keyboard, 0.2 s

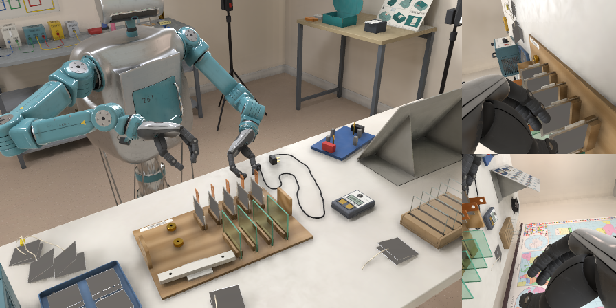R -143 523 882, 50 69 -52, 86 -32 40, 22, tips 15 28 125, 24 65 126, 6 65 125. L 15 692 1076, 37 57 -73, 89 0 45, 22, tips 15 -29 125, 24 -65 125, 6 -65 125. Base. Camera 785, -3 50 87, 100 6 0

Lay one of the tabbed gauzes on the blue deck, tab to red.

L> d3 f9 s7
